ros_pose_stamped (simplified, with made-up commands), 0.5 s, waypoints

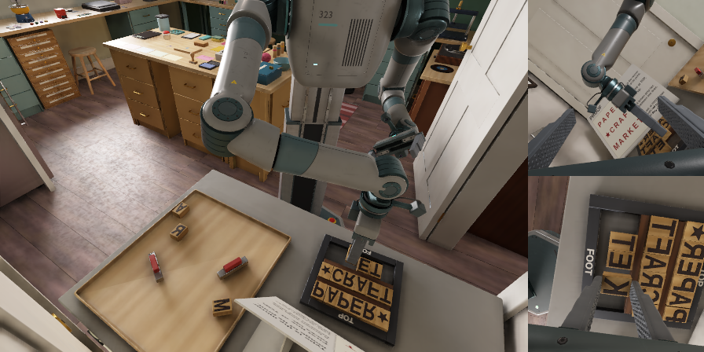R 551 28 906, 0 -1 -100, 90 -43 1, 44. L 360 130 1059, 83 -54 15, -32 -67 -67, 128. Base. Camera 968 -223 1530, -75 1 -66, 0 100 2
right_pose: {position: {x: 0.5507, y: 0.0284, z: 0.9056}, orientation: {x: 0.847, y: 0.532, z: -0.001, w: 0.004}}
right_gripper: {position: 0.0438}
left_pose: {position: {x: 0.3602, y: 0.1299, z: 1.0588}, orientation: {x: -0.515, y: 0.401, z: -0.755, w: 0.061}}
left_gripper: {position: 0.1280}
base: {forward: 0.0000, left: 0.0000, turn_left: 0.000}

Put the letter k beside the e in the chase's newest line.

right_pose: {position: {x: 0.5508, y: 0.0320, z: 0.9051}, orientation: {x: 0.846, y: 0.533, z: 0.001, w: 0.004}}
right_gripper: {position: 0.0340}
left_pose: {position: {x: 0.3601, y: 0.1290, z: 1.0590}, orientation: {x: -0.515, y: 0.402, z: -0.755, w: 0.061}}
